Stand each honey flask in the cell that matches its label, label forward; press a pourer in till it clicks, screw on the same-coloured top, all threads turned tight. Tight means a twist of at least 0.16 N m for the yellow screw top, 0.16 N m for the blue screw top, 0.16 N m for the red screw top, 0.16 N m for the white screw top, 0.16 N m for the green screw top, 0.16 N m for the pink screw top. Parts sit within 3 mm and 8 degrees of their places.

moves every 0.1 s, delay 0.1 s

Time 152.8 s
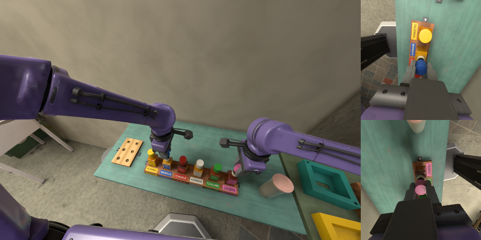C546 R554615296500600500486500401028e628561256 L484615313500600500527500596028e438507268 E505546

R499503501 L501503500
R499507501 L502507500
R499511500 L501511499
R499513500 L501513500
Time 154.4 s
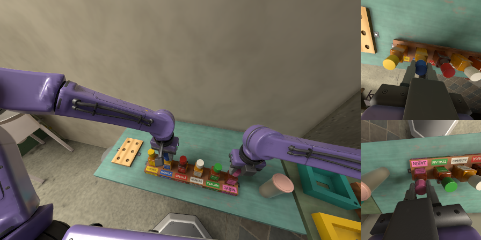C546 R554622297501600501406501533028e627556256 L485622313499600500589501454028e418523288 E505546

R499503500499566501500 L501503501499566499500e478530518
R499503500499566501500 L501503501499566499500
R498503500499565502500e498491499 L501503500499566499500e482529516
R498503500500566502500 L501503500499566499500
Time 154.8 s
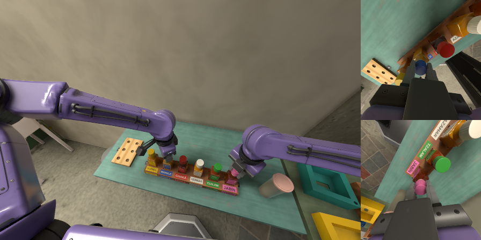C546 R555622297502600501453500588028e626552256 L485622313499600500534501406028e413530293 E505546

R499503500500566502500e498492498 L501503500499566499500e486529513
R498503501500566502500 L501503500499566499500
R498503501500566502500 L501503500499566499500e488529510
R498503501500566502500 L501503500499566499500
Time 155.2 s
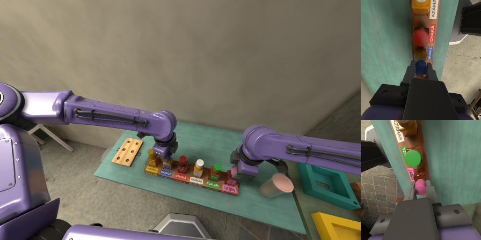C546 R554622297501600500546499589028e624547255 L485622313499600500442500419028e407542298 E505546

R498503501501566502500e495487496 L500503500499566499500e490527508
R498503501501566502500 L500503500499566499500
R499503502501566501500e493485497 L500503500499566499500e492526507
R499503502501566501500 L500503500500566500500
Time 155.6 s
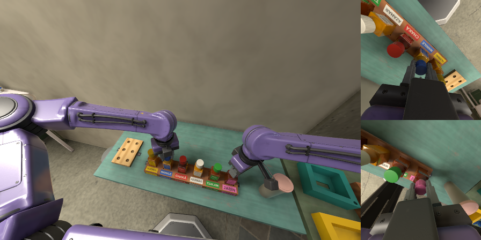C546 R554622296501600500594499534028e622542254 L485622313499600500402500480028e404549300 E505546

R499503502501566501500e489481497 L500503500500566500500e495525505
R499503502501565501500 L500503500499566500500
R499503502501565501500e485477496 L500503501499566500500
R499503502501566500500e482475496 L500503501499566500500e496524504
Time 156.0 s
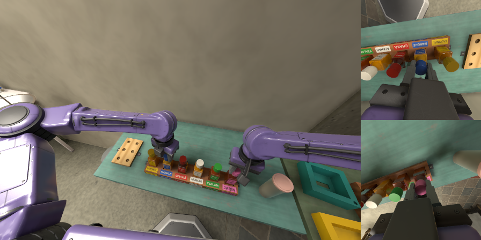C546 R554622296500600499588499452028e617534253 L485622313499600501421499561028e403557302 E505546

R499503502501566500500 L500503501499566500500
R499503502501562500500e476474495 L500503501499566500500
R500503501501542500500 L500503501499566499500
R500503501501520500500 L500503501500562499500e497524501
